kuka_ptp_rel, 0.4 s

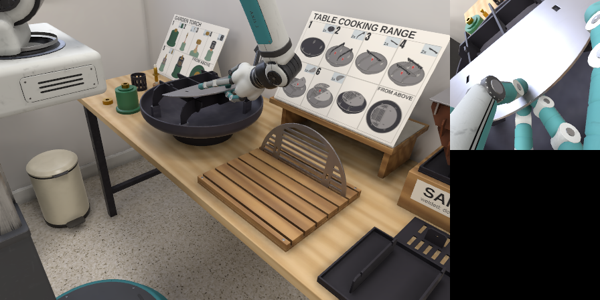R joints 21 59 95 63 70 25, 584 27 179, 7 87 -50, -1 -50 -87, 0, tips 0 -9 146, 89 -29 146, 4 5 149, -6 6 147, -89 -29 145. Torso joints 837. Base. Camera -51 -716 568, 54 65 -53, 77 -63 1

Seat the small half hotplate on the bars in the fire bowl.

PTP_REL {A1 0.88, A2 3.31, A3 -2.33, A4 1.13, A5 3.15, A6 -1.21}
GRIP(22.9)
SET_middle({middle_x -0.1, middle_y -0.6, middle_z -1.5})
